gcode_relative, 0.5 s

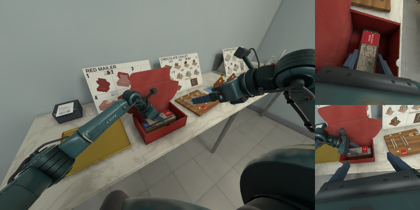R 370 -308 1052, 74 22 -64, 30 -95 2, 110. L 511 -176 863, 12 -62 -77, -98 -20 0, 54. Base. Camera 112 -28 1252, 76 -26 -59, -33 -95 0

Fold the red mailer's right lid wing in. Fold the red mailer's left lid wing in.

T1 G91 G1 X0.0 Y0.0 Z1.0
T2 G91 G1 X0.4 Y-0.5 Z-1.5 A0.1 B0.5 C0.0 S71.3
